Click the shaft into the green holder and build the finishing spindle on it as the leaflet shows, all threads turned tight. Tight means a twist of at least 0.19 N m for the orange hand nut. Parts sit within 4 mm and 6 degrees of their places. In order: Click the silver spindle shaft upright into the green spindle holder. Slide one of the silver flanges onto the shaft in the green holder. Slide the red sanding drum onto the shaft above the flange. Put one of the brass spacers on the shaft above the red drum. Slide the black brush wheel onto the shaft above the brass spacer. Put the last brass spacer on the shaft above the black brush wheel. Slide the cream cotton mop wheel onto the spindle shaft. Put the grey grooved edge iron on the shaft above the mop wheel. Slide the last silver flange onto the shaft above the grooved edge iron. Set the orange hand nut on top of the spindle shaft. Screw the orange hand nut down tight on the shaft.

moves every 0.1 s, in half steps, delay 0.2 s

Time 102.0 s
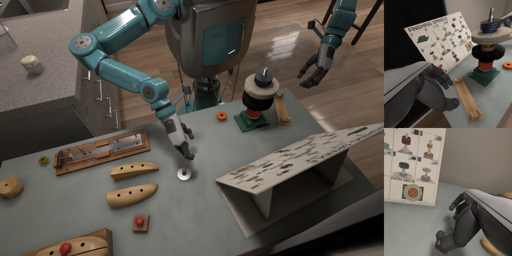C553 R488647340545589501502500400038t515510614i515583615m506544574e405593404 L597635408454589500500500600033t515477624i523429625m507429625e648582498

R456536469498512501500
R473522481
R488510491
R498504497500502500500
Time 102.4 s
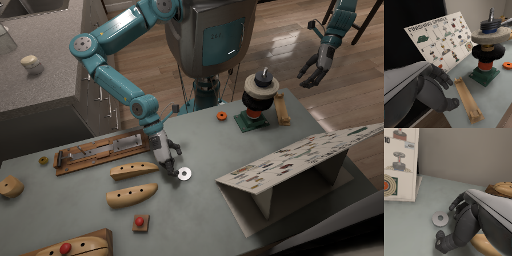C553 R477656331545589497493500400038t515510614i515583615m506544574e405594405 L597635408454589500500500600033t515477624i523429625m507429625e648582498

hold
hold
R510506493
R519516485
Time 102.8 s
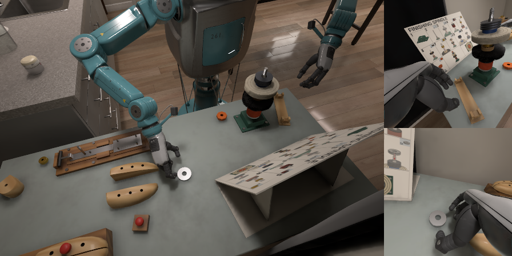C553 R476657331545589496492500400038t515510614i515583615m506544574e405595405 L597635408454589500500500600033t515477624i523429625m507429625e648582498

R525526481e524526479
R527534482
R520532487500498500500
R511528494
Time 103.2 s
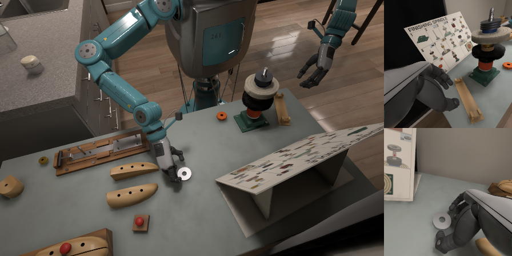C553 R480661328545589496492500400038t515510614i515583615m506544574e408599403 L597635408454589500500500600033t515477624i523429625m507429625e648582498

R504516499
hold
hold
Rt500502496i500497496
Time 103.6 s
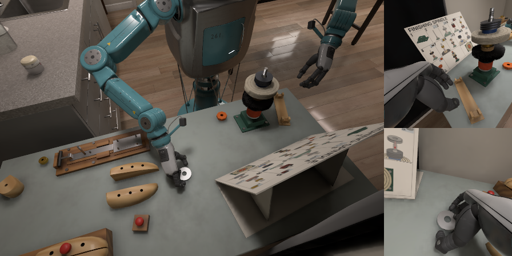C553 R482666327545589497493500400038t516511614i515583615m506544574e411603401 L597635408454589500500500600033t515477624i523429625m507429625e648582498

Rt500505493i500495493
R499502498i500495494
Rt501504496i501496497
Rt501505498i501496499
Rt501505499
